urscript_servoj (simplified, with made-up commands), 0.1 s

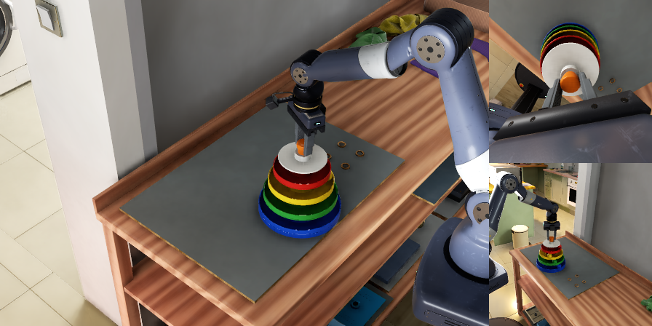R joints 10 36 80 0 63 120, 533 -86 229, 0 0 -100, 77 -64 1, 35. Torso joints 524. Base. Camera 63 1135 1280, 35 -67 -65, -89 -46 0
servoj([0.1789, 0.6362, 1.3987, -0.0033, 1.1019, 2.0864])
rq_move(174)
set_torso([0.524])
set_base([0.000, 0.000, 0.0000])

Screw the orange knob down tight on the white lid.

servoj([0.1790, 0.6393, 1.4010, -0.0038, 1.0972, 2.1357])
rq_move(180)
set_base([0.000, 0.000, -0.0001])
